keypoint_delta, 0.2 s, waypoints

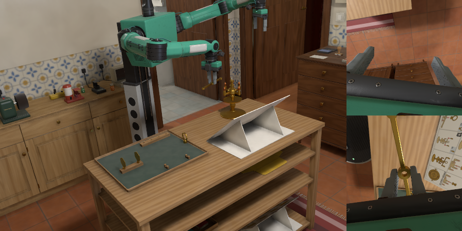R 163 627 1880, 0 100 0, 79 0 -62, 23. L 522 418 2248, 0 100 0, -28 -1 96, 110. Base. Camera 902, -4 40 92, 99 10 0

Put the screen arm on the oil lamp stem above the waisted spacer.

R552490541522500488482500513 L499501500503499500500499499 B499500500
